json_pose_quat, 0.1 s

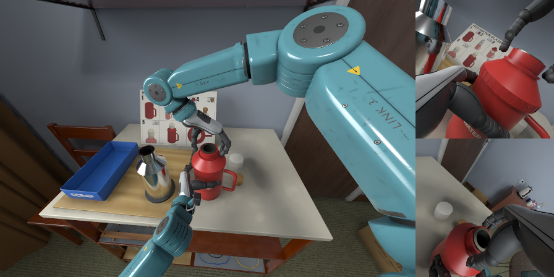R 485 -144 218, 0 0 -100, -43 -90 0, 71, tips 15 4 124, 21 90 126, 4 90 125. L 485 -133 107, 37 -89 -27, -93 -38 -1, 96, tips 17 15 122, 23 -101 125, 6 -100 126. Base. Head -20 37. Camera 175 -29 512, 75 -27 -61, -34 -94 0
{"right": {"position": [0.485, -0.144, 0.218], "rotation": [0.001, 0.975, -0.222, 0.000], "gripper": 0.071, "thumb": [0.015, 0.004, 0.124], "index": [0.021, 0.090, 0.126], "middle": [0.004, 0.090, 0.125]}, "left": {"position": [0.485, -0.133, 0.107], "rotation": [0.333, 0.659, -0.448, 0.504], "gripper": 0.096, "thumb": [0.017, 0.015, 0.122], "index": [0.023, -0.101, 0.125], "middle": [0.006, -0.100, 0.126]}, "base": [0.000, 0.000, 0.000], "head": [-0.345, 0.654]}

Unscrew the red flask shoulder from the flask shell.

{"right": {"position": [0.486, -0.146, 0.218], "rotation": [0.001, 0.975, -0.221, -0.001], "gripper": 0.065, "thumb": [0.015, 0.010, 0.124], "index": [0.021, 0.086, 0.126], "middle": [0.004, 0.084, 0.125]}, "left": {"position": [0.485, -0.133, 0.103], "rotation": [0.334, 0.663, -0.446, 0.500], "gripper": 0.086, "thumb": [0.013, -0.001, 0.124], "index": [0.021, -0.071, 0.127], "middle": [0.004, -0.085, 0.126]}, "head": [-0.343, 0.654]}
